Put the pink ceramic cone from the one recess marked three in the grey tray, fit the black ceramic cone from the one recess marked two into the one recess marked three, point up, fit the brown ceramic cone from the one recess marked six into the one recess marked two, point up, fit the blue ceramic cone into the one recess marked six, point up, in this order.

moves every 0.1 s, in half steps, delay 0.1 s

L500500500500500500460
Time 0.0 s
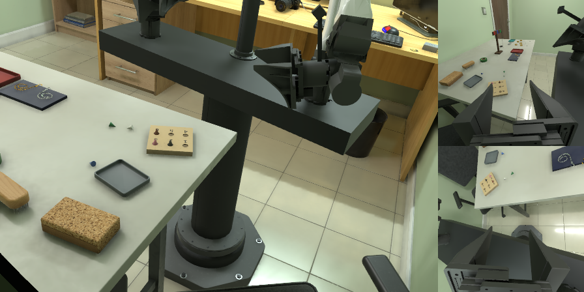C534 R467582516512576436426549545075 L531580452404525510510499600075

L491506496490510498460
L474516488472526494460
L461526481460540491473
L455530478453546490500
L455532478453546490500
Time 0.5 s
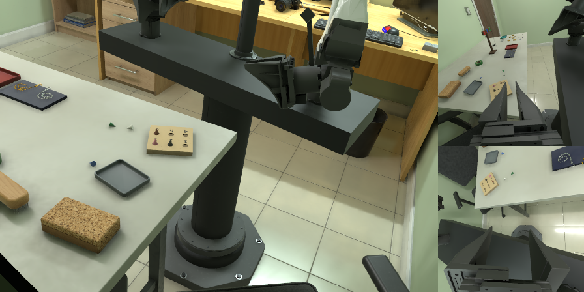C534 R467582516512576436426549545075 L525583449408532522529517594018

L454530481452548489500
L457530481453548488500
L457532481452548489500
L456534480452548489500
L455532482452548489500
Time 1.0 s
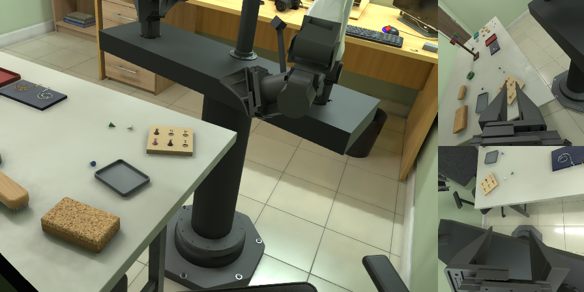C534 R467582516512576436426549545075 L513591443426555539566549556018

L454530481453548490500
L453530483453548490500
L453530481452550489500
L453530483452550489500
L454528481452550489500
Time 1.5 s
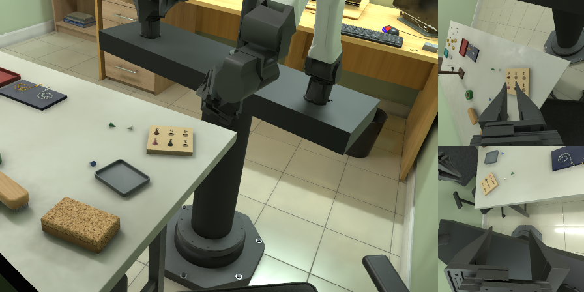C534 R467582516512576436426549545075 L500598437447576536582557502018

L453528483453548486500
L452528484453546488500
L452532484452548489500
L455534482452548489500
L454536481450548490500
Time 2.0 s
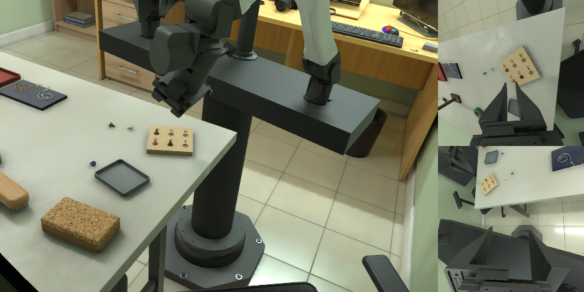C534 R467582516512576436426549545075 L489605433464591521578541454018

L460540482450548490500
L469548487452546489500
L477550489454544489500
L482546491460538491500
L488534495472528494500
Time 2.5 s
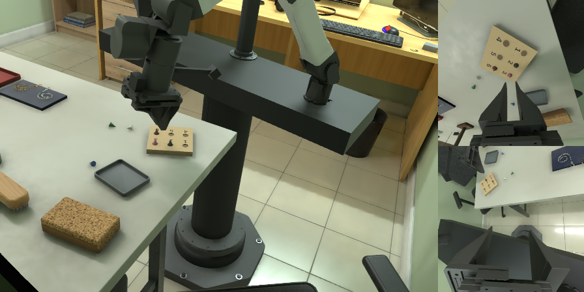C534 R467582516512576436426549545075 L481615429475597493555508417018

L495520498487514496500
hold
hold
L502508504
L496518506503500501500
L492528511504498503500
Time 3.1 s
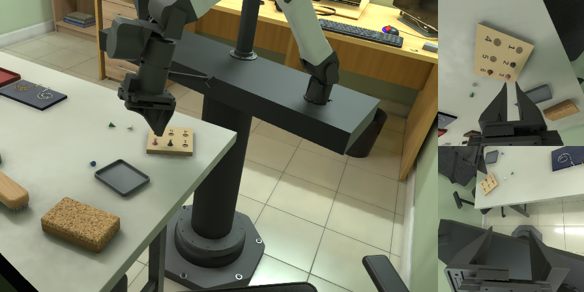C534 R467582516512576436426549545075 L480618429476596486547499412018

L494522510502498504500
L498512505
hold
hold
L497506499500498500491
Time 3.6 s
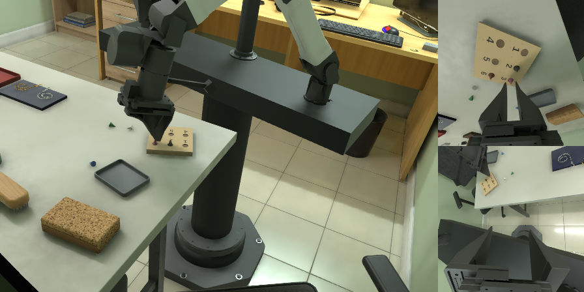C534 R467582516512576436426549545075 L479621430474596487548501412018

L496512497
L496514502502500499500
L498514505502500499500
L497512504
L502512499
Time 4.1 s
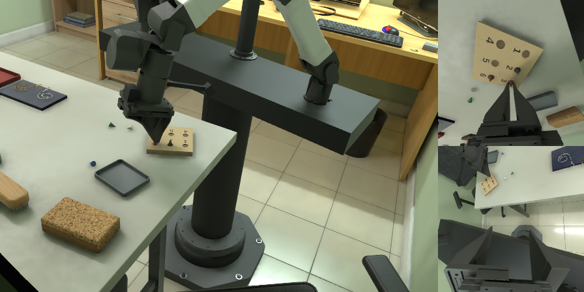C534 R467582516512576436426549545075 L479623430475596487549501413008

L508522507502500495500
L513532513504500491500
L518532509
L515530508
L508518507504500494500
L504506500502500499500
L501504502
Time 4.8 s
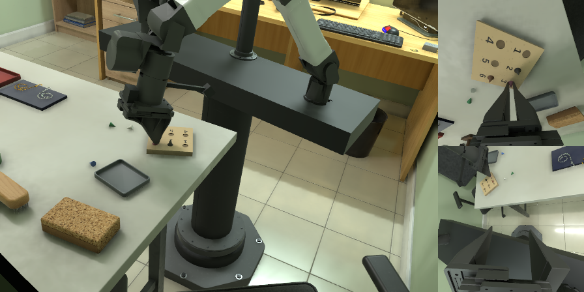C534 R467582516512576436426549545075 L479624430475596486549501413008

hold
hold
L500494500500500500500
L500484500
L500480500
L500480496499498503500
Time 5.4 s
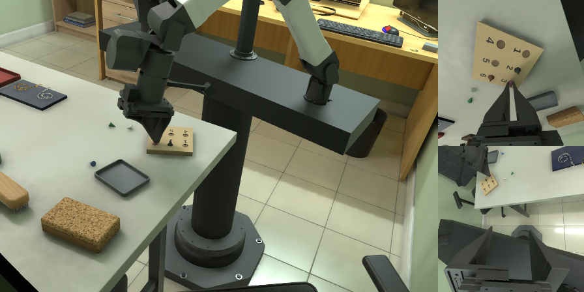C534 R467582516512576436426549545075 L479622430475596487549501413008

L495480480
L489482461497496504500
L479480432496490506500
L470484414495486507500
L468496406495484507500
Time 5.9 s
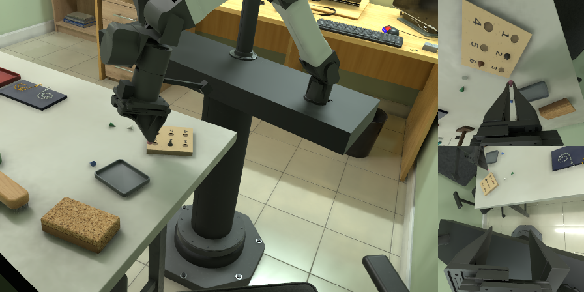C534 R467582516512576436426549545075 L476618420472594483553501415008

L471506412496486506500
L478518430500490504500
L487522453
L495518478
hold
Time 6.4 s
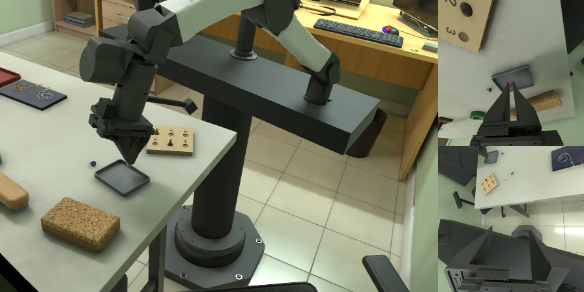C534 R467582516512576436426549545075 L469620403469593478560501420008

L501504497
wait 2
L501514502
L499524503
L504526498
L504524498
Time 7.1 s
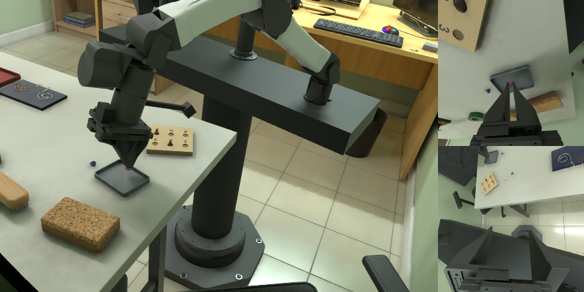C534 R467582516512576436426549545075 L469622403469593478560501420008

L502520504
L503518501
L504520504501500497500
L504518504503500496500
L508512503
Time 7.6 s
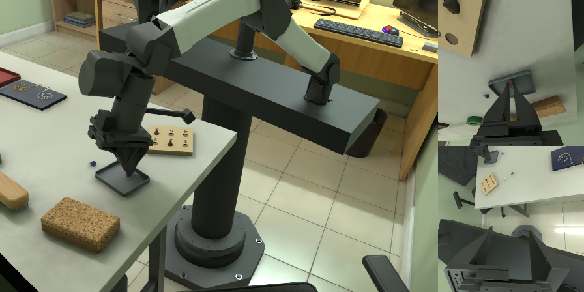C534 R467582516512576436426549545075 L469625403469593478560501420008

L504508504501500497500
hold
hold
L505510502502500499510
hold
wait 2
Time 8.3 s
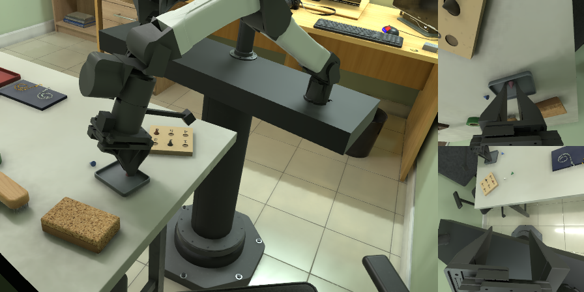C534 R467582516512576436426549545075 L469626403469593479560501420018

L500498500
L497472499499502498500
L496446502500504500500
L511448526502506499500
L533466557503508496500
L550482578504508494500
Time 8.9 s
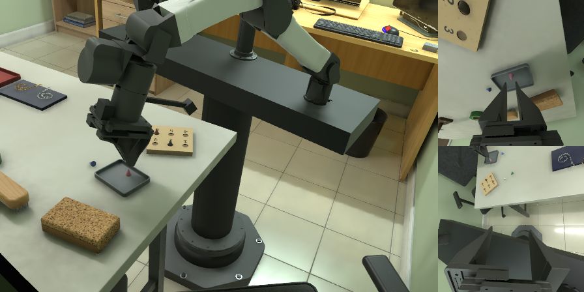C534 R467582516512576436426549545075 L471618406470593480557501418018

L551490584503508496500
L551502579503506496500
L550512573503506496500
L542516557501504497500
L532512542499504498500
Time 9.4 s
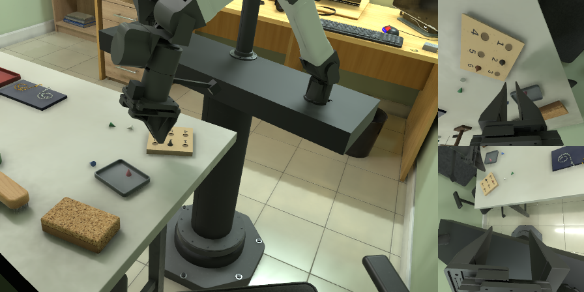C534 R467582516512576436426549545075 L482618424473595485553502415018

L515504521
hold
hold
L500496500500500500500
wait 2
L496502502501496502491
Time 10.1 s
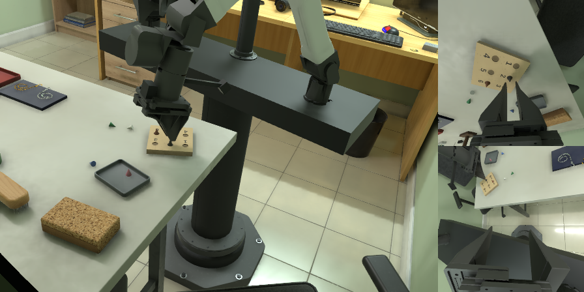C534 R467582516512576436426549545075 L487620429474595486551501414018

L498510501503490501500
L500516504
L502520504
L505520502
L504520504503500496500
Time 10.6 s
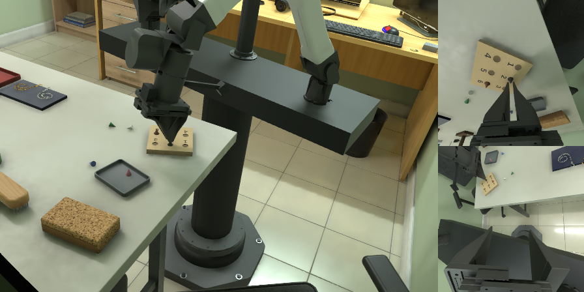C534 R467582516512576436426549545075 L487622429474595485555502417008

L513524507504500494500
L519530506504498491500
L517526507
L515524508
L509512504503500496500
L502502499500500500500
L500502500
L504502498
hold
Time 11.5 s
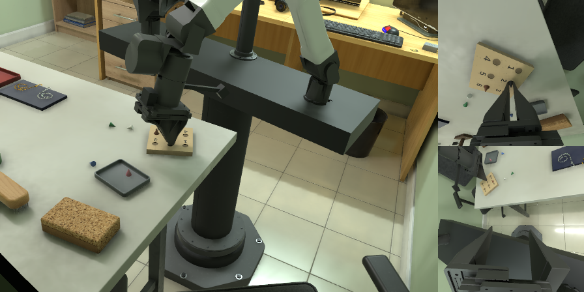C534 R467582516512576436426549545075 L487624430474596486555503417008

hold
L499494498500500500500
L499486498
L499482498498500501500
L496482497498502501500
L481488498503506496500
L466494499506510490500
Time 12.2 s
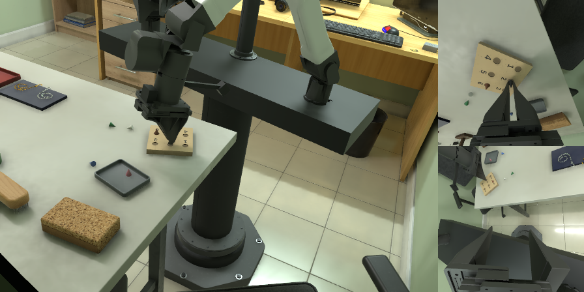C534 R467582516512576436426549545075 L486622430476596487554502416008

L458502501507512487500
L464508505509512487500
L480508505
L494506505
hold
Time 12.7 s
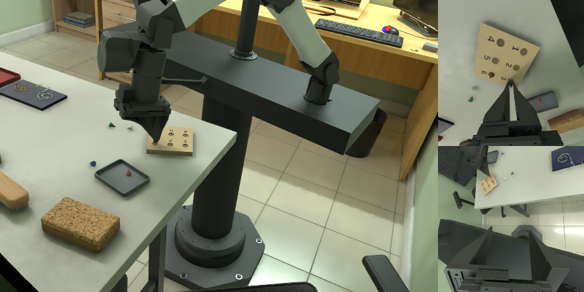C534 R467582516512576436426549545075 L479622430482598493548503412008

hold
L503510501502498499500
L503516501502496499500
L499516503
L496510502500498500500
L496508500
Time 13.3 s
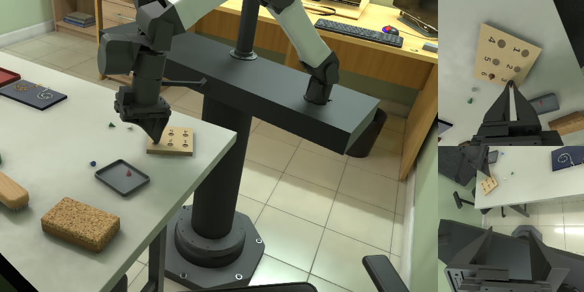C534 R467582516512576436426549545075 L479623430482598493549503413008

L496510497
L496510502501500497500
L499510498
hold
L499506498500500500500
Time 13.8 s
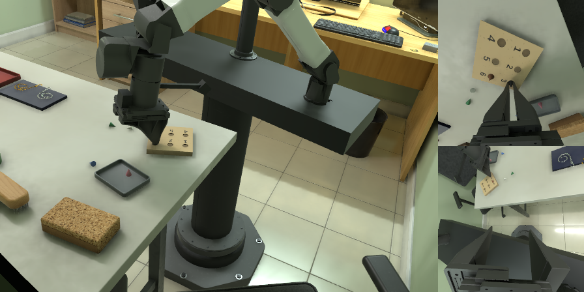C534 R467582516512576436426549545075 L478624429482598493550503413008

L500504500
L499504503500502500500
hold
hold
L501504502500500500510
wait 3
L499492503498502501500
L497472508496506504500
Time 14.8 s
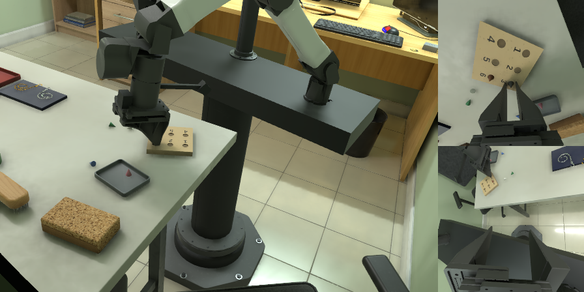C534 R467582516512576436426549545075 L479624430482598493550503413018

L495466521494510510500
L494476541491512513500
L494492550491512513500
L498498544494510510500
L497498526495506507500
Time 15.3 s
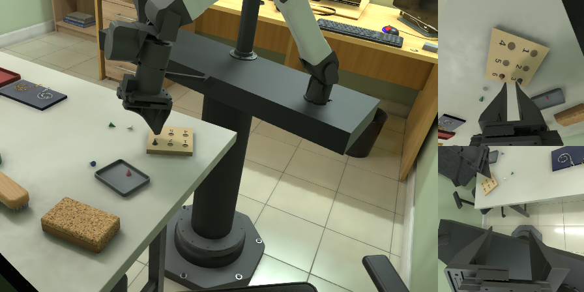C534 R467582516512576436426549545075 L478620437475596490543502410018

L499498512
hold
hold
hold
L497502499500496500491
L495508498503494501500
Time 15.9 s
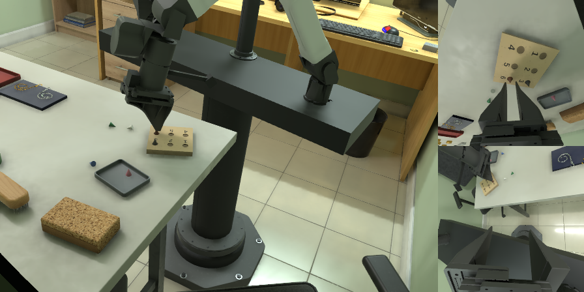C534 R467582516512576436426549545075 L478621440472595489540501408018

L495514503
L499516503500498500500
L501516502
L504516500501498497500
L512526505504500494500
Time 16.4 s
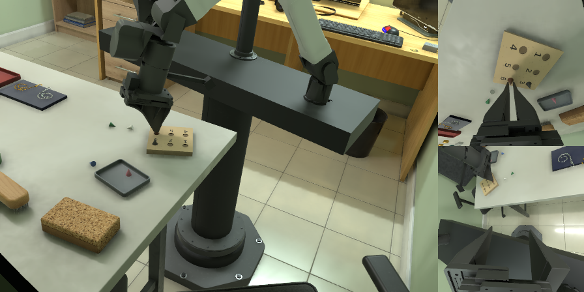C534 R467582516512576436426549545075 L477623440472595489543502410008

L519534511504500491500
L520532508
L518528509
L512516505502500495500
L504506503501500497500
L503504501
L502504504499500498500
hold
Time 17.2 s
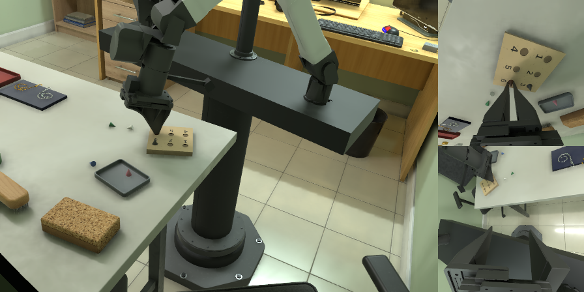C534 R467582516512576436426549545075 L477624440472595489543502410009

hold
L501496502500500500500
L500486500
L500482500
L501482502
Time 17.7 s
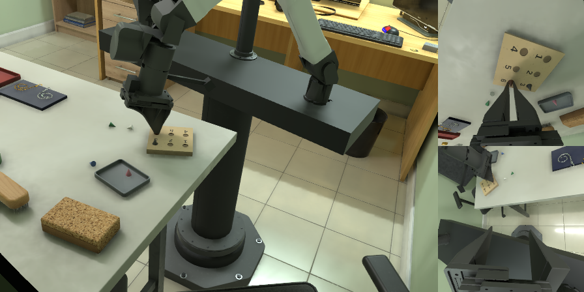C534 R467582516512576436426549545075 L477623440472595489543502410009

L508490489502498499500
L519496475504494496500
L531496460504490491500
L541498452505488488500
L538504460506490490500
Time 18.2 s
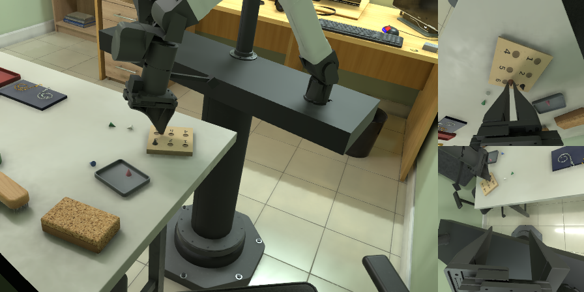C534 R467582516512576436426549545075 L481621436476597490546502411009

L528508472504494491500
L515508486
hold
hold
L502508499504502494500
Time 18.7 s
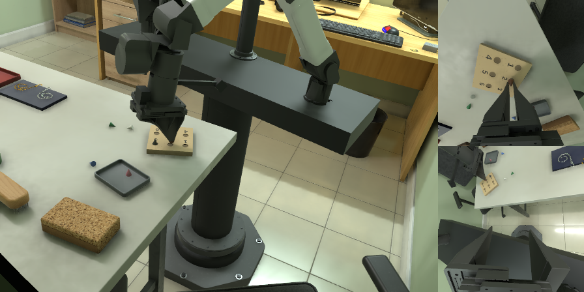C534 R467582516512576436426549545075 L487622430482598491551502414009

L504514498505506488500
L500514496
L499510494
L496506496
L496506496
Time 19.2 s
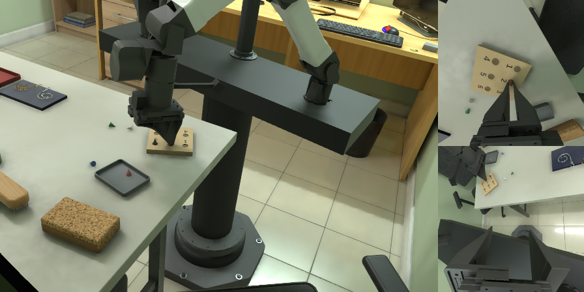C534 R467582516512576436426549545075 L487624430487599494549501413009

L496508497
L499510498
hold
hold
L502506499501500497500
L502504499
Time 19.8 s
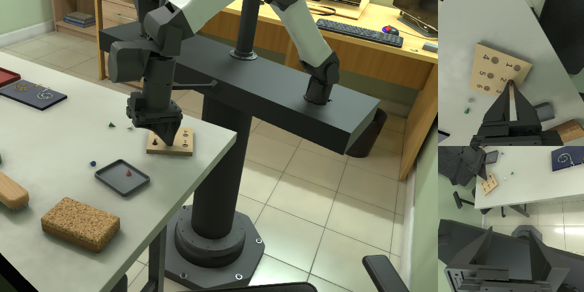C534 R467582516512576436426549545075 L486625429487599494549501413009

hold
hold
L502506499500500500509
hold
L503500501
L501474497
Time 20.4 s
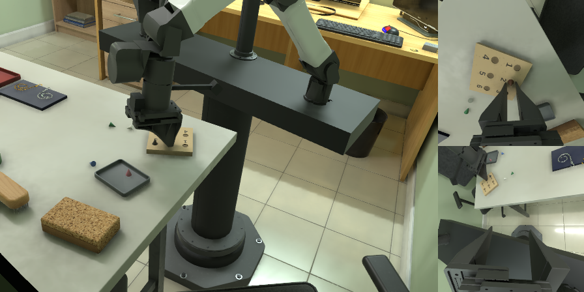C534 R467582516512576436426549545075 L486625429487599494549501413018

L495450491498504501500
L470450486493522499500
L451468478486542498500
L439484473483558497500
L440496474485562496500
